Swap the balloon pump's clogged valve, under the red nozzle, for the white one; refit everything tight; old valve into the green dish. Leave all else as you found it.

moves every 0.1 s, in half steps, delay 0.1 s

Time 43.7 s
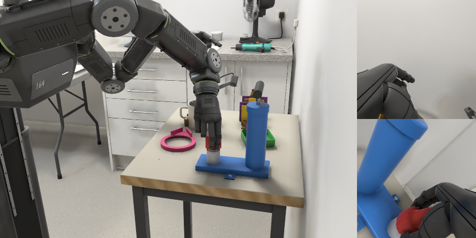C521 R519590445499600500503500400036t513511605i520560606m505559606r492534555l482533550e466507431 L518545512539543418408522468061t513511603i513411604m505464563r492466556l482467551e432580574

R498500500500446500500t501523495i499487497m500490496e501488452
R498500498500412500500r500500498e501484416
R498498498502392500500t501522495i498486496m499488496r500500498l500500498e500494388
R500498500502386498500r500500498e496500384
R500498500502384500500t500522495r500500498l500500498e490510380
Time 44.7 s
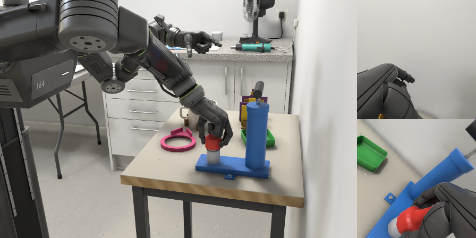C521 R520590446500600499600500492032t513514605i520559605m504558605r492534550l482534545e462510391 L518545512539543418408522468061t513511603i513411604m505464563r492466556l482467551e432580574

R496498498502438498500
R496498498502472500500
hold
Rr500501499
R496500498500500500500
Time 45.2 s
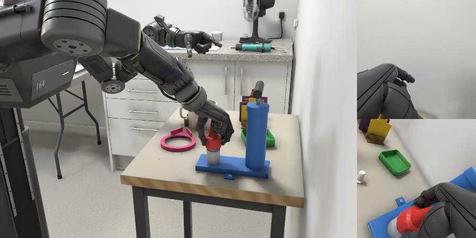C521 R520590446500600500598500520032t512514604i520559605m505558605r492535548l482535543e460509386 L518545512539543418408522468061t513511603i513411604m505464563r492466556l482467551e432580574

hold
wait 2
R496498498
R496496498
R496492498
R496490496
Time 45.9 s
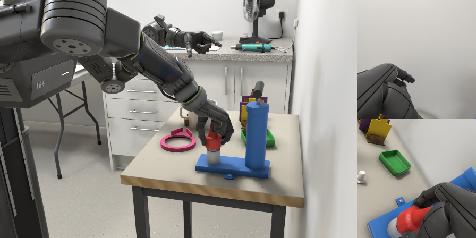C521 R520590446500600500598500520032t512514604i520559605m505558605r492536547l482535543e460509386 L518545512539543418408522468061t513511603i513411604m505464563r492466556l482467551e432580574

hold
R498494498
hold
hold
hold
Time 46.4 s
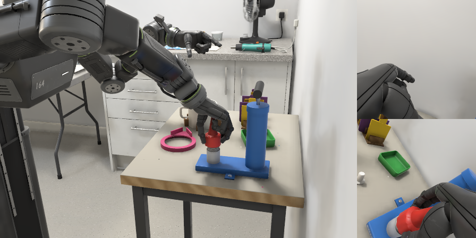C521 R520588446500600500598500520032t512513604i520559605m505558605r492536547l482535543e459508386 L518545512539543418408522468061t513511603i513411604m505464563r492466556l482467551e432580574

R498486498 Lt500498501i500502501
R496470498t503522495m500489496 Lt500493501i500507501
R496454498504502500500 Lt500488501i500511501
R496448496510504500500 Lt500488501i500512501
R490454492522510500500 L496500498i500508499
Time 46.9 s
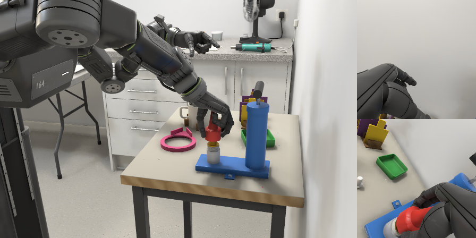C521 R520582446500600502598499519032t513513605i520559605m505558605r492536547l482535543e458505385 L518545512539543418408522468044t513501605i513423606m505464563r492466556l482467551e432580574

R484464488532514499500 Lt500496499i500509499
R472480482540518499500 Lt500497498i500510499
R462494477542518499500 Lt500492499i500507500
R454504475542518497500 Lt500490500i500505500
R448510473542518497500 L498500500t500498500i500503500m500500499l501500499
